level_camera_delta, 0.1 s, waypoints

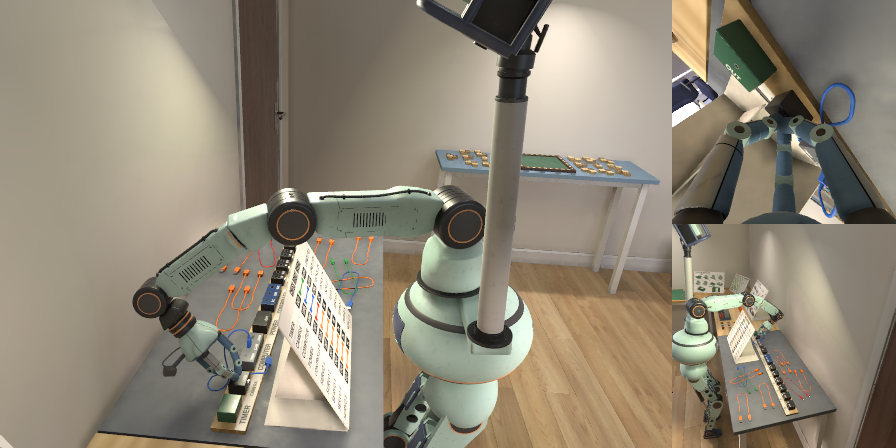R -205 791 906, 67 74 -9, -18 28 94, 0, tips 0 -9 147, 0 0 144, -7 4 148. Base. Camera 843, 2 41 91, 100 -4 0

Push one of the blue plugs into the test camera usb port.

R496486500500500500527t500481499i522516502m482508499 B500500500
